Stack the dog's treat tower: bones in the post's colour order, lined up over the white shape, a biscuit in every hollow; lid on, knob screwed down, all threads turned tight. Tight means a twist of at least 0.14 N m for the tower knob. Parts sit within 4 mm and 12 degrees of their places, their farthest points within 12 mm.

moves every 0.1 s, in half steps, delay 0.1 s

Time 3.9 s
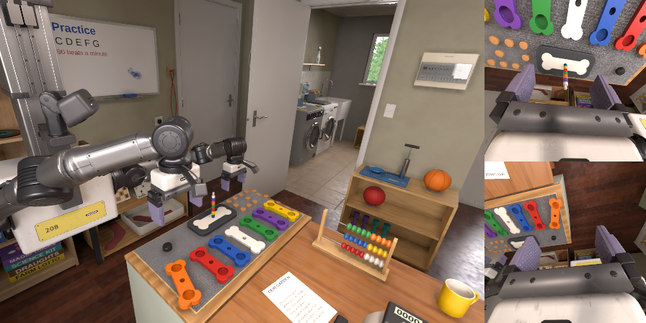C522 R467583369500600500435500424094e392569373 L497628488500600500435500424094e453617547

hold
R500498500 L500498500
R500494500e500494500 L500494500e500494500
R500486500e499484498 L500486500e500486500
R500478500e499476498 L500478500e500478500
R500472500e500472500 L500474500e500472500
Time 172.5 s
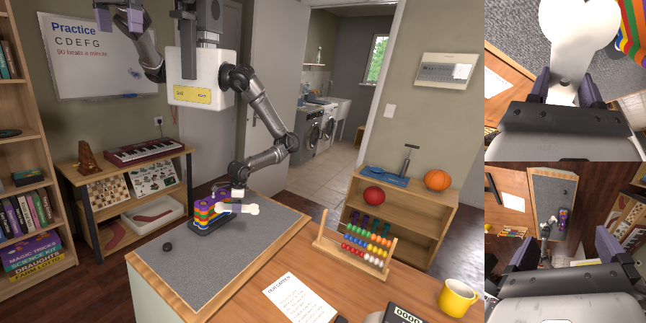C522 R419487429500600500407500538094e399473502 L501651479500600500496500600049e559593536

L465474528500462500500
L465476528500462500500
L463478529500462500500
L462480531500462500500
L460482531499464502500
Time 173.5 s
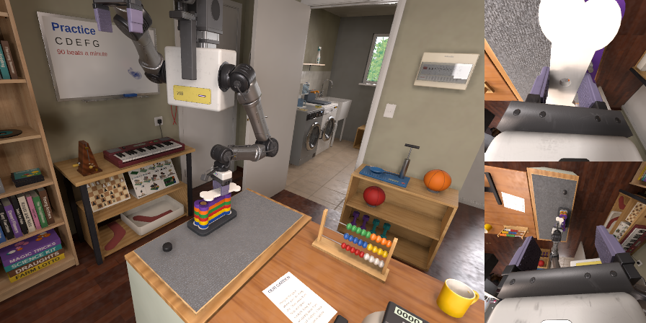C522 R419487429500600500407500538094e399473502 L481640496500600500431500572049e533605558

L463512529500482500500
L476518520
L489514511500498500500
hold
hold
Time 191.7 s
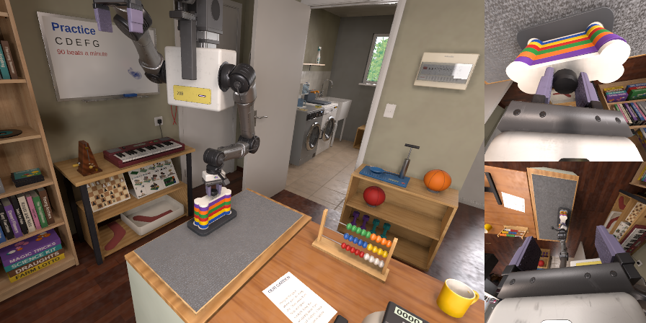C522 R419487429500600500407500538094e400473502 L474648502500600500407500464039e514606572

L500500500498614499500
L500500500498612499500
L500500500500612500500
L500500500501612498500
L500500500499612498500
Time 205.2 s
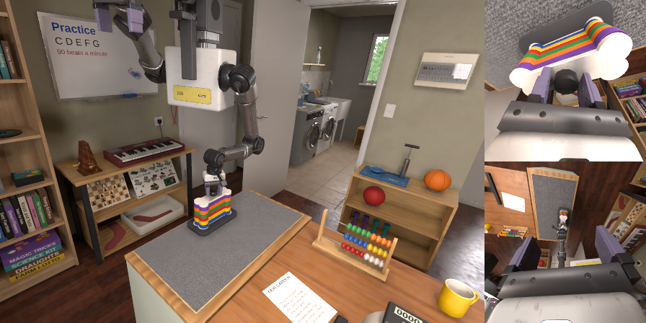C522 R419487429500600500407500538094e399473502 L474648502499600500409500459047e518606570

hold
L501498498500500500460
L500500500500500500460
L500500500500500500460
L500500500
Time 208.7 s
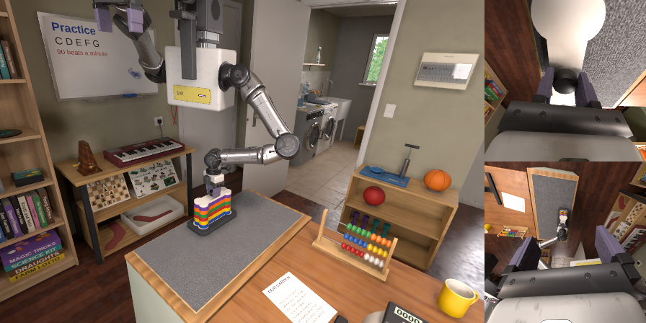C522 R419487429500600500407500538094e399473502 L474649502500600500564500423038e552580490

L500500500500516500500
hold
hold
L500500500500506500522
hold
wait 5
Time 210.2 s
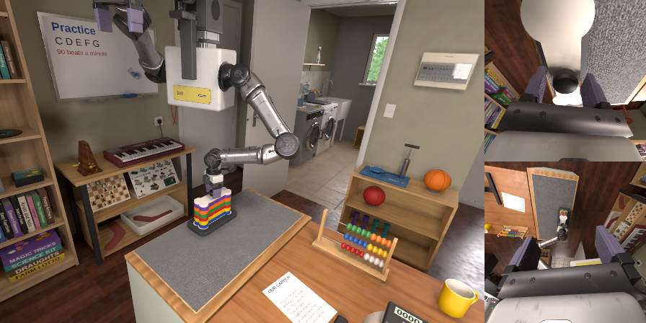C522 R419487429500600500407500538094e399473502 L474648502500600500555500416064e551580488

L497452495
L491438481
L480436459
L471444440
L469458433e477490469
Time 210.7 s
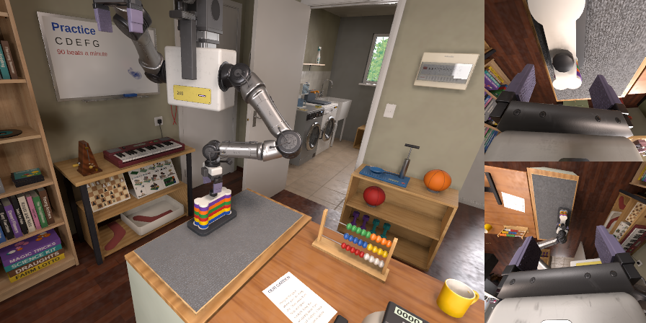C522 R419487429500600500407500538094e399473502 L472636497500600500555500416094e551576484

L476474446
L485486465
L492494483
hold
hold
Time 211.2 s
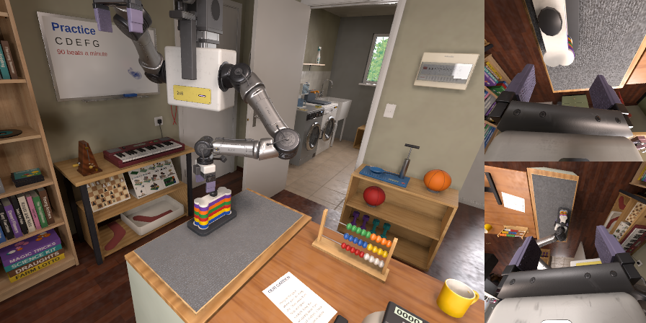C522 R419487429500600500407500538094e399473502 L466630486500600500555500416094e547574479

hold
hold
hold
hold
hold
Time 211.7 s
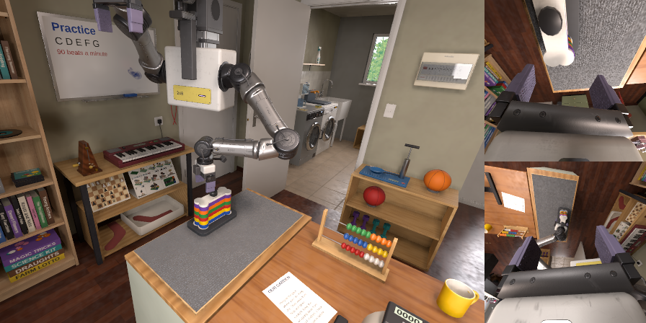C522 R419487429500600500407500538094e399473502 L466630486500600500555500416094e547574479

hold
hold
hold
hold
hold
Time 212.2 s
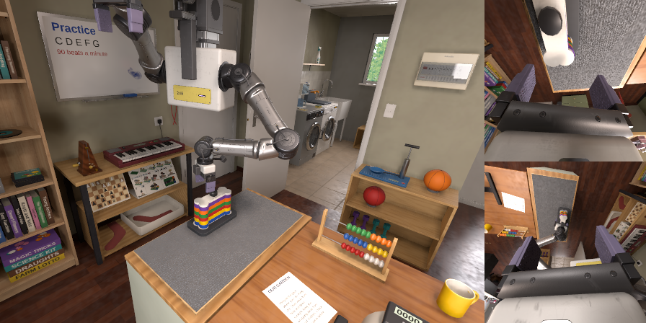C522 R419487429500600500407500538094e399473502 L466630486500600500555500416094e547574479

done
